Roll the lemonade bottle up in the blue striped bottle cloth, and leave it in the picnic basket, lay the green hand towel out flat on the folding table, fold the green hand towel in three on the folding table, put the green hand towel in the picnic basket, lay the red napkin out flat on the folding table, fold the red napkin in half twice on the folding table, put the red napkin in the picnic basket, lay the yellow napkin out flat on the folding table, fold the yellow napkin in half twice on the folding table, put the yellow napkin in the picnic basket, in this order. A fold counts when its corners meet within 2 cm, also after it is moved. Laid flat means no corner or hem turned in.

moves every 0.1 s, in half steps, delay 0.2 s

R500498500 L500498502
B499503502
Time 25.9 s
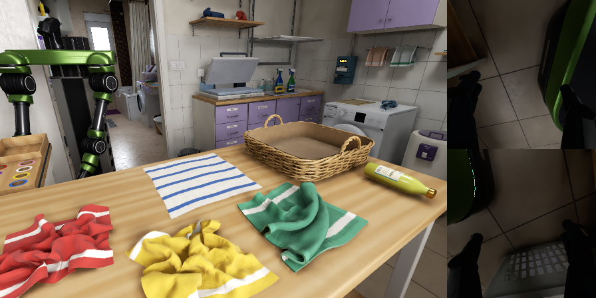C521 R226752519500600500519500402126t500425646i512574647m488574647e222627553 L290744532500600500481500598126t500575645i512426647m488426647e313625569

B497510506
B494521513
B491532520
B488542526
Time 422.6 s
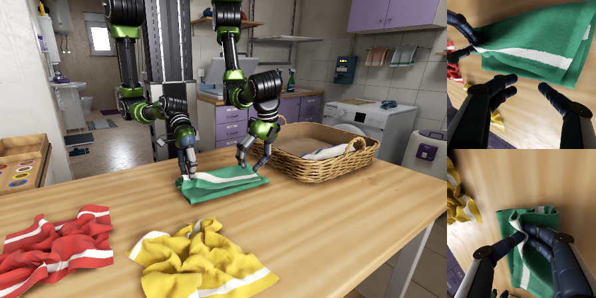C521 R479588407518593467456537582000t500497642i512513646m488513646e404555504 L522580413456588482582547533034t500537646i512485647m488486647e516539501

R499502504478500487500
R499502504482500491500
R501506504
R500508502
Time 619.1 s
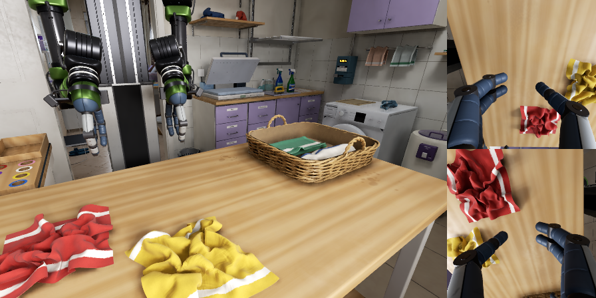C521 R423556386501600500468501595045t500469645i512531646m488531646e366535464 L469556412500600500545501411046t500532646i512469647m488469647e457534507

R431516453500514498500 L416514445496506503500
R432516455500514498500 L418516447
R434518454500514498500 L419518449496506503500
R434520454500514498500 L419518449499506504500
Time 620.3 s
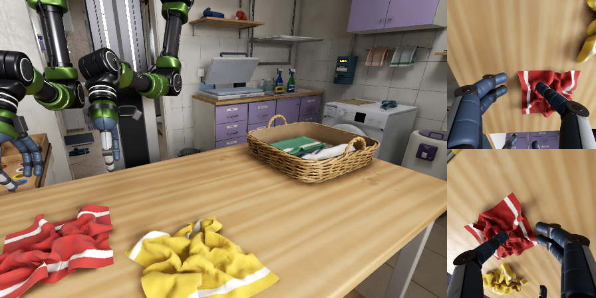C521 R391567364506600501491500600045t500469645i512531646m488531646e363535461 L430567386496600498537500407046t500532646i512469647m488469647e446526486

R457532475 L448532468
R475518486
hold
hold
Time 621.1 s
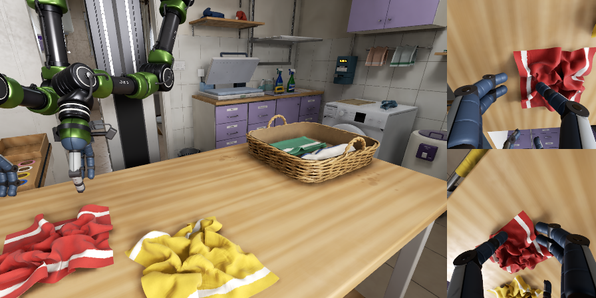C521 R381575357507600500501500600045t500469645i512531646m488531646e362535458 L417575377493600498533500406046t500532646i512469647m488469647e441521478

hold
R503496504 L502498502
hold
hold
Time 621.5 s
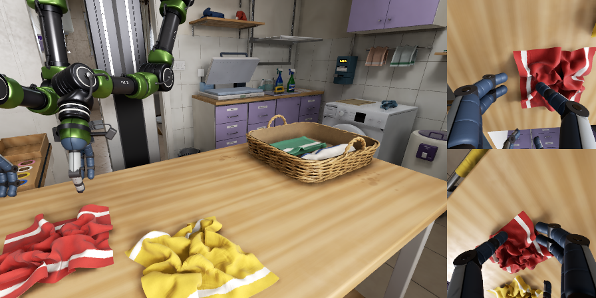C521 R381575356507600500501500600045t500469645i512531646m488531646e362535458 L417575377493600498533500406046t500532646i512469647m488469647e441521478

hold
hold
R512516498 L510516498
R523532494 L517532493500498498500
R531546491 L525546490500496498500
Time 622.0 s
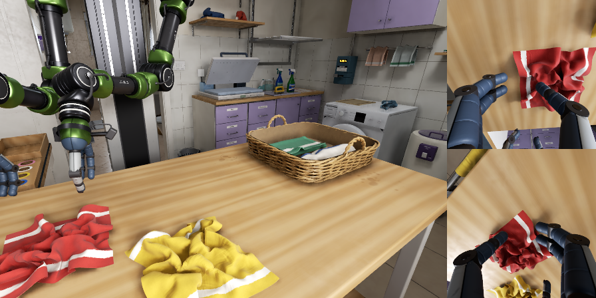C521 R381575357507600500500500600045t500469645i512531646m488531646e362535458 L417575377493600498533500406046t500532646i512469647m488469647e441521478

R531548489 L524548488
R527546490 L520546489500496500500
R523542492498500502500 L517542491500496500500
R517538495 L513538494
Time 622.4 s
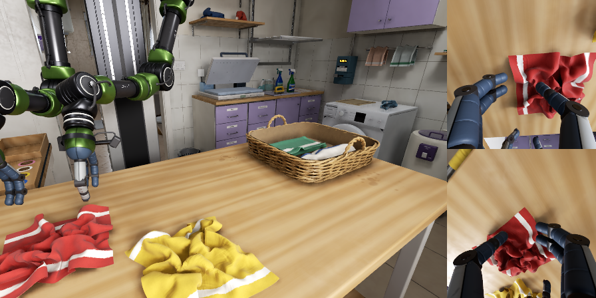C521 R385581355507600501501499600045t500469645i512531646m488531646e363535457 L420581375494600498535500406046t500532646i512469647m488469647e442520476

R514536498 L512536496
R510534500 L510534498
R508532501 L508532499
R506528499 L506528501
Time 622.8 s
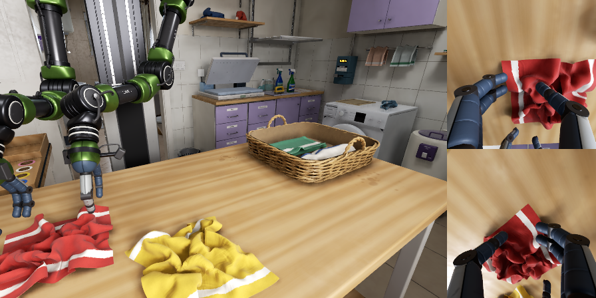C521 R388588353506600500501500600045t500469645i512531646m488531646e364534455 L423587373494600498536500407046t500532646i512469647m488469647e442519474

R504524499 L504524501
L502516502
R502508502
hold
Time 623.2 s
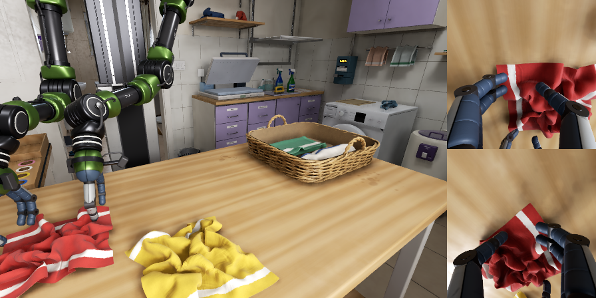C521 R389593353506600500501500600045t500469645i512531646m488531646e364534455 L424592373494600498536500407046t500532646i512469647m488469647e442518473

hold
R501498504
hold
hold
R500500502 L500500502
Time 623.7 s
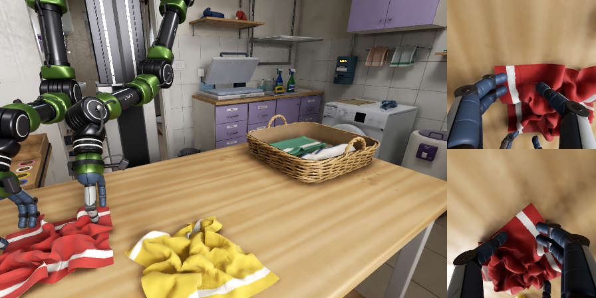C521 R389594353506600500501500600045t500469645i512531646m488531646e364534455 L424594373494600498536500407046t500532646i512469647m488469647e442518472

R500502502 L500504502
R500506502 L502506502
R500506502 L503506504
R500506502 L501506504
R500506502 L501506504
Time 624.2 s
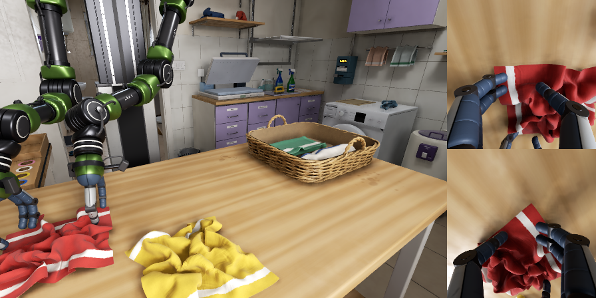C521 R389595353506600500501500600045t500469645i512531646m488531646e364534455 L424594373494600498536500407046t500532646i512469647m488469647e442518472

R501506504 L501508504
R501508504 L500506502
R501508504 L500506502
R500508502 L500506502
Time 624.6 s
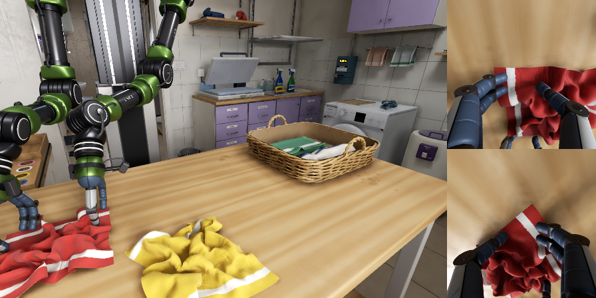C521 R389596353506600500501500600045t500469645i512531646m488531646e364534454 L424596373494600498536500407046t500532646i512469647m488469647e442518472

R500506502 L500506502
R500506502 L501508504
R501498504 L501496504
hold
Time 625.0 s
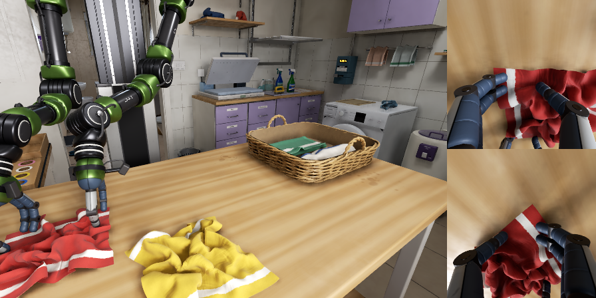C521 R389597353506600500501500600045t500469645i512531646m488531646e364534454 L424597373494600498536500407046t500532646i512469647m488469647e442517471

hold
Ri500500501
hold
hold
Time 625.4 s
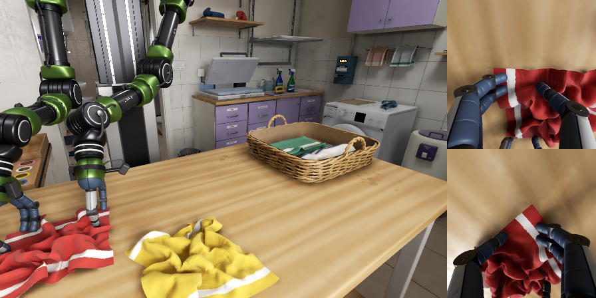C521 R389597353506600500501500600045t500469645i512531646m488531646e364534454 L424597373494600498536500407046t500532646i512469647m488469647e442517471

hold
R502500502 L502500502
R502502502 L502502502
L502504502
R500504502 L500506502
L500506502
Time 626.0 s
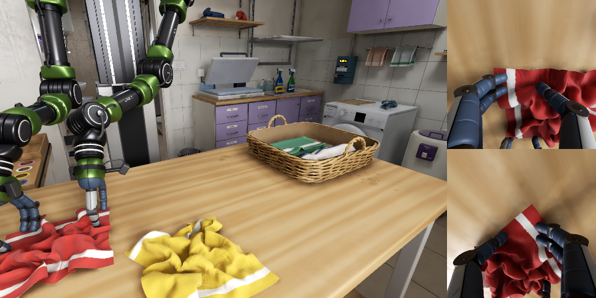C521 R389597353506600500501500600045t500469645i512531647m488531646e364534454 L424597373494600498536500407046t500532646i512469647m488469647e442517471

Ri500501500
Li500501500
hold
hold
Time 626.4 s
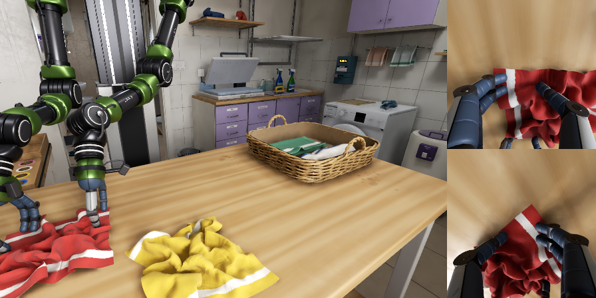C521 R389597353506600500500500600045t500469645i512530647m488531646e364534454 L424597373494600498536500407046t500532646i512468646m488469647e442517471

hold
Rt500504500i500496500m500495500 Lt500495500i500505501m500506500
R502504502
Rm500495500 Lt500495500
Rt500504500i500496500m500495500 Lt500495500i500505500m500506500
Rt500504500m500495500 Lt500495500i500505500m500506500
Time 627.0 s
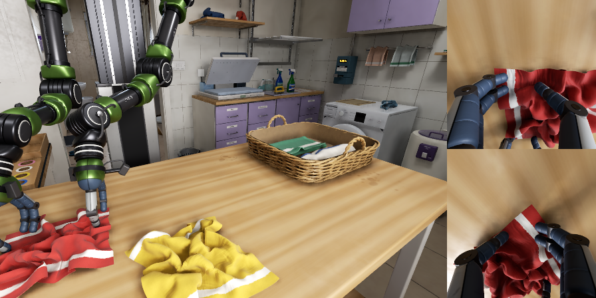C521 R389597353506600500501500600041t500471645i512530646m488528646e364534454 L424597373494600498536500407040t500529646i512470647m488473647e442517470

Ri500496500m500495500 L503504504t500495500i500505500m500506500
Rt500504501i500496501m500495500 Lt500495500i500505500m500506500
Rm500495500 Lt500495500i500505500m500506500
Rt500504500i500497501m500495500 Lt500495500i500505500m500506500
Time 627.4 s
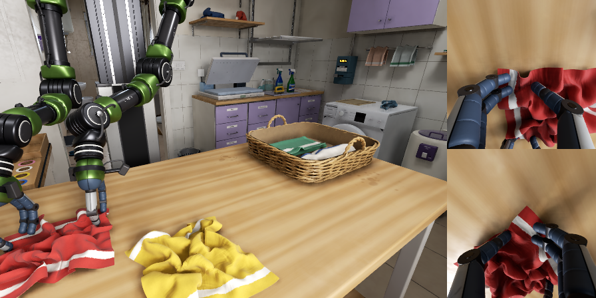C521 R389597353506600500501500600033t500475645i512527646m488523646e364534454 L424597373494600498536500407030t500524646i512474646m488479647e442517470

Rt500505500i500496500m500495500 L501504504t500495500i500504500m500506499
Rt500505500i500495500m500495500 Lt500495500i500504500m500506499
Rt500505500m500495500 Lt500495500i500504501m500506500
Rt500505500i500496500m500495500 L501506504t500495500m500505500
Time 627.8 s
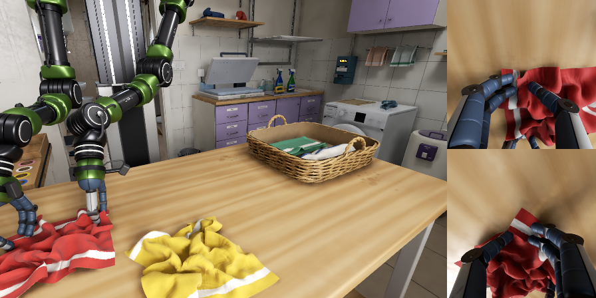C521 R389597353506600500501500600024t500479645i512524646m488517646e364534454 L424597373494600498536500407018t500518645i512480646m488486647e442517471

Rt500505500i500496500m500495500 Lt500495500i500504500m500505500
Rt500504500m500495500 Lt500495500i500505500m500505500
Rt500504500i500496501m500495500 L501504504t500495500m500505500
R501506504t500504500m500495500 Lt500495500i500504501m500505500
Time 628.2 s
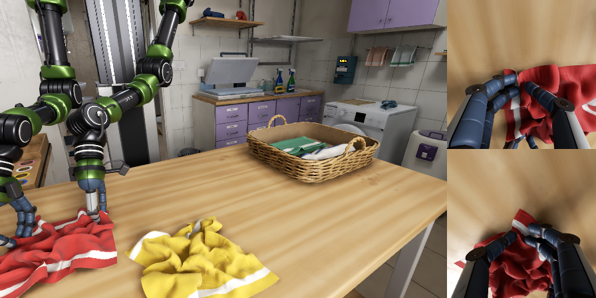C521 R389597353506600500500500600013t500485645i512518646m488512647e364534454 L424597373494600498536500407007t500512645i512484646m488492647e442517471

Rt500504501i500496501m500495500 Lt500495500i500504500m500506499
Rt500504501i500496501m500495500 L501506506t500495500i500504500m500506499
Rt500504500i500496500m500495500 Lt500499500i500505500
R501504504t500505500i500495500m500495500 Li500505500m500503498
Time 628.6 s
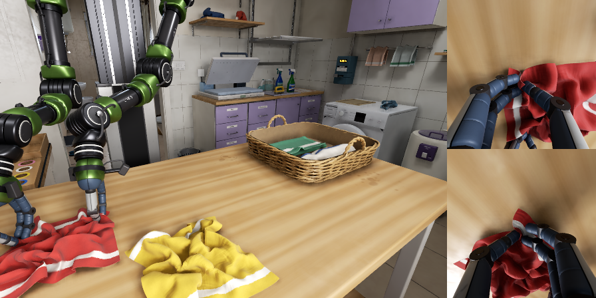C521 R389597353506600500501500600003t500489645i512514646m488506647e364534454 L424597373494600497536500407000t500508646i512488647m488494648e442517470

Rt500501500i500495500 L501506506i500505500m500503498
R499506504m500497499 Lt500499499i500506499
Ri500495500 Li500506500
Ri500495500
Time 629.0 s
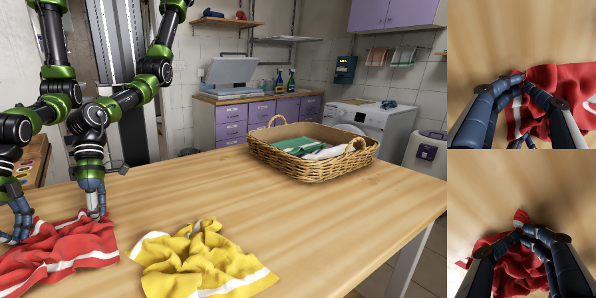C521 R389597353506600499501500600000t500492646i512509647m488504648e364534454 L424597373494600497536500407000t500508646i512492647m488495648e442517471

Ri500495500 Li500501499m500502499
Ri500495500 L503504504t500488495i500508496m500510496
Rt500506497i500496498m500493497 Lt500477488i500516491m500518491
Rt500517491i500488493m500484492 Lt500470481i500523487m500524486
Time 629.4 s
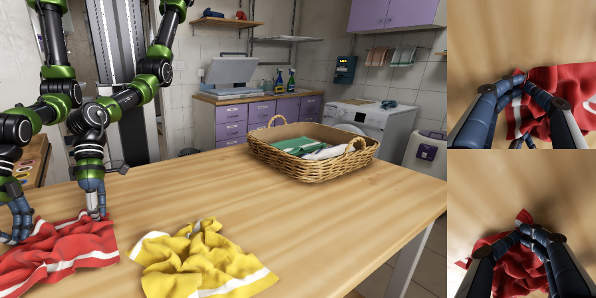C521 R389597353506600499500500600000t500491646i512505647m488504648e364534454 L424597373494600498536500407000t500509646i512495647m488496647e442517471

Rt500527484i500481489m500477487 L501504504
R501504504t500530481i500479487m500474485 L501506504
Rt500529482
Ri500480488
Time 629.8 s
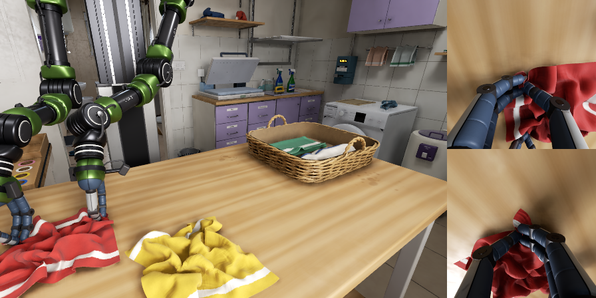C521 R389597353506600500500500600000t500493645i512502646m488504647e364534454 L424597373494600498536500407000t500507645i512496646m488497647e442517471

L501504506
hold
R501506504
L501506506
hold
R501504504
hold
hold
R501506504
hold
hold
R501504504
hold
hold
R501506504
L501504506
hold
R501504504 L501506504
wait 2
R501506504
hold
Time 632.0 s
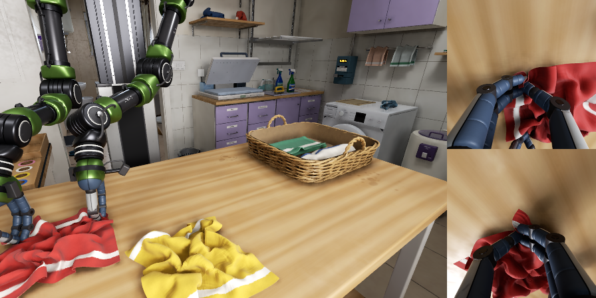C521 R389597353506600500500500600000t500494644i512502645m488503647e364534454 L424597373494600497536500407000t500507645i512496646m488497646e442517471

hold
R500500502 L501500506
R500492502 L501492506
R500484502502502500500 L501484504
R500476502 L501476504
R501470504 L503470504500498500500
R501464504500500502500 L505464505
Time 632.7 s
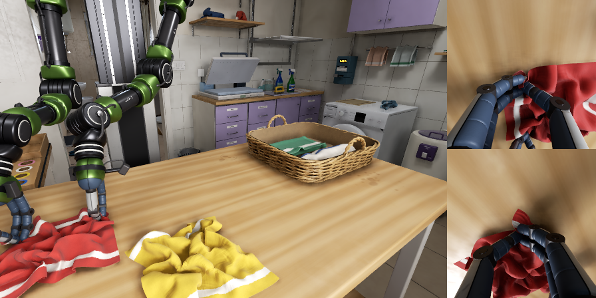C521 R389597353506600500501500600000t500494644i512502645m488503647e364534454 L424597373494600498536500407000t500507645i512496646m488497646e442517471

R502462502 L511460506502496498500
R504458497 L517458507
R505454495498500502500 L522456509502496498500
R505450495 L528452510
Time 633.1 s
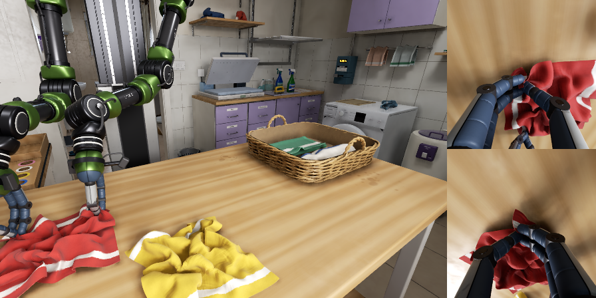C521 R389592353506600501501499600000t500494644i512502645m488503647e364534454 L424591373495600498537500407000t500507645i512496646m488497646e442519473

R505446495501500504500 L530446511502496498500
R505444495 L532444511
R504458497 L526458510
hold
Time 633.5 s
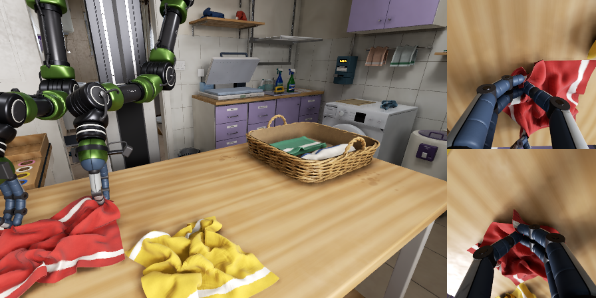C521 R390584352505600500501500600000t500494644i512502645m488503647e365534453 L428584374496600499539500408000t500507645i512496646m488497646e444520475

R500490502
hold
hold
hold
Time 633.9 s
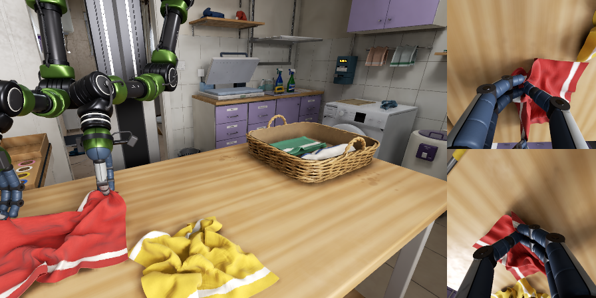C521 R390579351504600501501499600000t500494644i512502645m488504647e365534452 L431579375496600499540501408000t500507645i512496646m488497646e445521476

hold
hold
hold
hold
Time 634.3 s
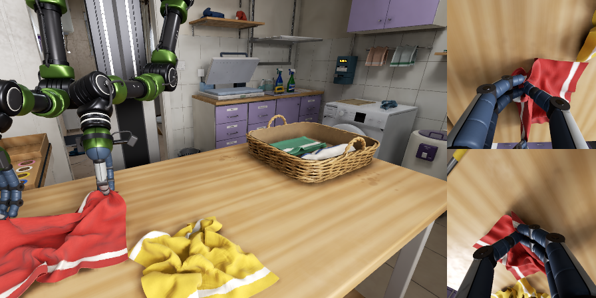C521 R390579351504600501501499600000t500494644i512502645m488504647e365534451 L431579375496600499540501408000t500507645i512496646m488497646e445521476

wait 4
R504472499498500500500 L506472499500500498500
R510446496496500503500 L514446498497500496500
R513424496 L519424495497500494500
R516420497496500503500 L524420498497500494500
R518418499 L527418502499500494500
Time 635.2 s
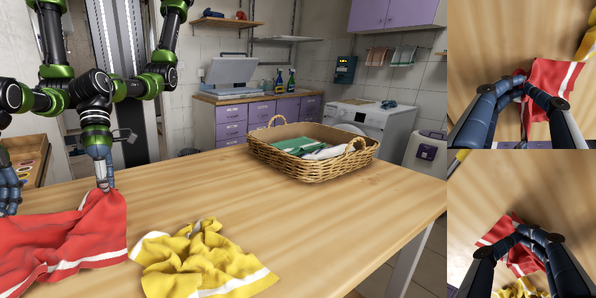C521 R390576351503600500501500600000t500494644i512502645m488504647e366533451 L432576374497600499540500408000t500507645i512496646m488497646e445521476

R518420499496500501500 L527418506499500494500
R522418500496498501500 L526418512497498494500
R523418502496498501500 L527418516497496494500
R528416508496496499500 L530418519495496497500
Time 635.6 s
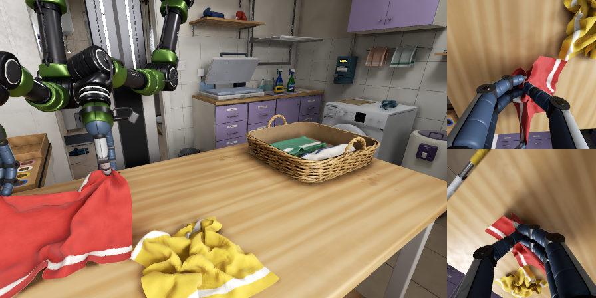C521 R393564350502600498501502600000t500494644i512502645m488504647e367533448 L436564374500600498540498408000t500507645i512496646m488497647e446521476

R532416511496496499500 L534418521495496497500
R536418512495494497500 L536420524495494497500
R541424515495494497500 L541424526
R543434517495494497500 L543434529497494496500
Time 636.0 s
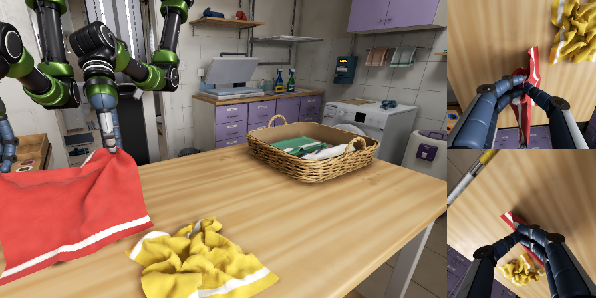C521 R397551350503600496499504600000t500494644i512502645m488504647e369532445 L440551376503600495541495409000t500507645i512496646m488497647e447521476

R548442520498494498500 L546442531498494498500
R552450522498492498500 L548452535498492498500
R559456525498492498500 L553458538498490498500
R563460526498490498500 L558462541498490498500
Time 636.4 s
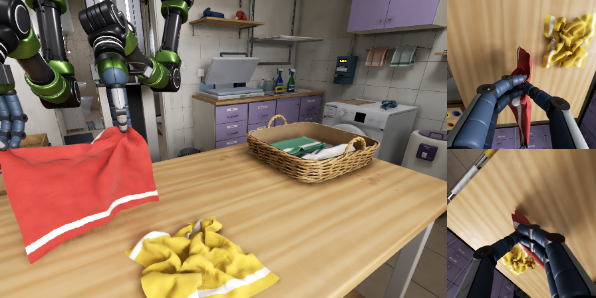C521 R403540352504600493496507600000t500494644i512502645m488504647e372530442 L447540380504600493544492411000t500507645i512496646m488497647e449522477

R568466531500490498500 L560464545500490498500
R573470535500490498500 L565468550500490498500
R579472536500490498500 L568474554500490498500
R583478539500490498500 L572480557500490498500
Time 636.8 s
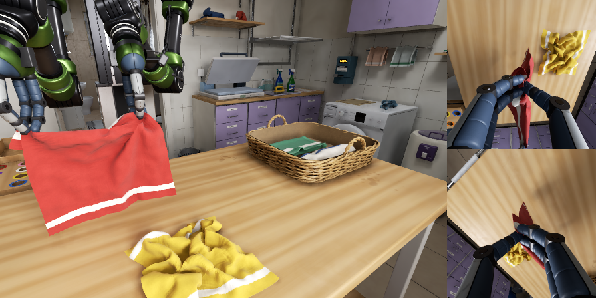C521 R413534356505600493491508599000t500494644i512502645m488504647e376529440 L455534385505600492549491413000t500507645i512496646m488497647e451524479

R583484539498490498500 L570486557500490500500
R562492532 L552492544500492500500
R536494520500496500500 L529494528
hold
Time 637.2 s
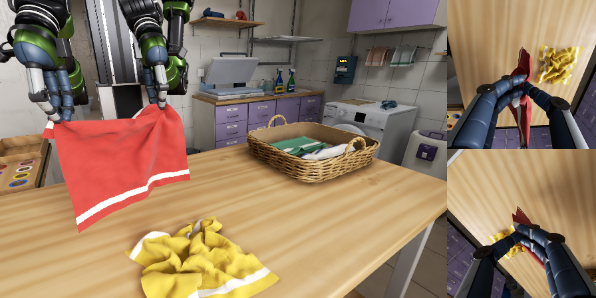C521 R426530361507600493486508599000t500494644i512502645m488504648e381528440 L466530394506599492553490416000t500507645i512496646m488497647e455526484

hold
hold
hold
hold
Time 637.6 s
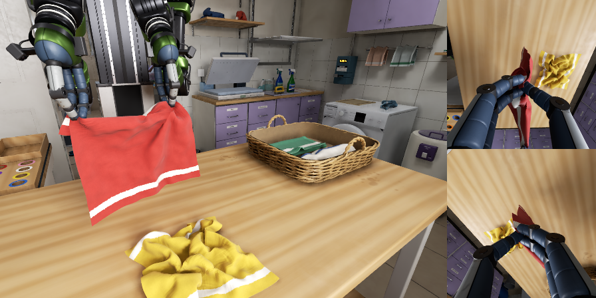C521 R430530363507600493484508598000t500494644i512502645m488504648e383528440 L470530397506600492555490417000t500507645i512496646m488497646e456527486

hold
hold
hold
hold
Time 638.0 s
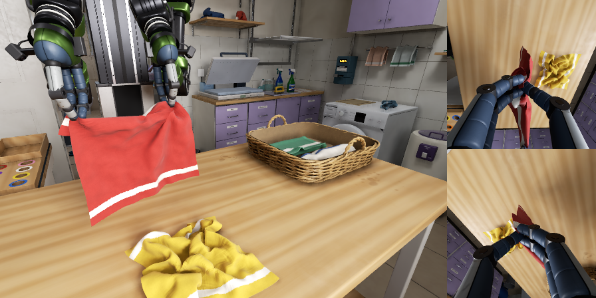C521 R430530363507600493484508598000t500494644i512502645m488504648e383528440 L470530397507600493555490417000t500507645i512496646m488497646e456527485

hold
hold
hold
hold
